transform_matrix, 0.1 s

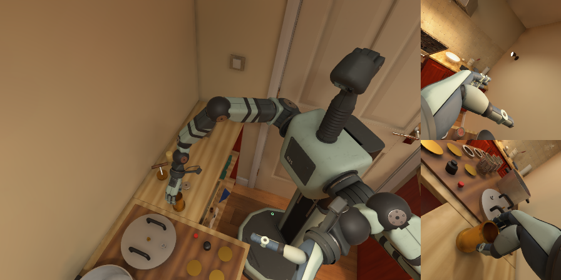R 567 -167 81, 0 1 -100, 70 72 0, 39, tips 12 14 104, 18 66 105, 3 63 105, -11 59 102. L 501 312 631, 90 -44 1, -44 -90 5, 81, tips 13 10 103, 18 -89 104, 3 -89 105, -11 -90 102. Base. Camera 610 389 1078, -23 -62 -75, -94 34 0
right matrix: -0.718 0.696 -0.003 0.567 0.696 0.718 0.006 -0.167 0.006 0.002 -1.000 0.081; gripper: 0.039; thumb: 0.012 0.014 0.104; index: 0.018 0.066 0.105; middle: 0.003 0.063 0.105; ring: -0.011 0.059 0.102
left matrix: 0.010 -0.443 0.897 0.501 0.046 -0.895 -0.443 0.312 0.999 0.046 0.011 0.631; gripper: 0.081; thumb: 0.013 0.010 0.103; index: 0.018 -0.089 0.104; middle: 0.003 -0.089 0.105; ring: -0.011 -0.090 0.102
base: 0.000 0.000 0.000

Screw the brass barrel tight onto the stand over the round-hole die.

right matrix: -0.718 0.696 -0.003 0.567 0.696 0.718 0.005 -0.166 0.006 0.002 -1.000 0.087; gripper: 0.024; thumb: 0.018 0.057 0.085; index: 0.017 0.037 0.096; middle: 0.004 0.047 0.100; ring: -0.011 0.057 0.102
left matrix: 0.009 -0.443 0.896 0.501 0.045 -0.895 -0.443 0.312 0.999 0.045 0.012 0.631
